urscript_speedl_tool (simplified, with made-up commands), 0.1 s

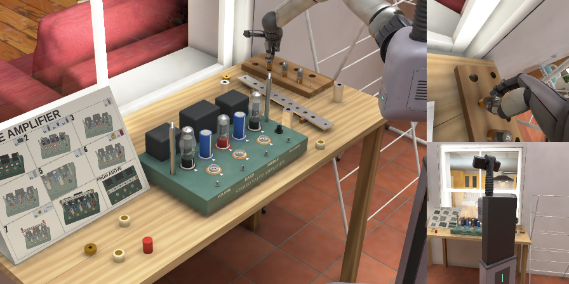R 220 1007 2133, 0 100 0, 23 0 97, 14, tips 13 24 104, 20 49 105, 5 52 105, -8 34 49. Base. Camera 1080, 1 54 84, 100 -2 0

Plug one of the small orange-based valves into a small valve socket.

speedl(in_tool([0.036, -0.129, -0.098, 0.00, 0.01, -0.44]), a=5)
rq_move(255)
set_thumb([0.000, 0.000, 0.000])
set_index([0.000, 0.000, 0.000])
set_middle([0.000, 0.000, 0.000])
set_ring([0.000, 0.000, 0.000])
set_base([0.000, 0.000, 0.00])
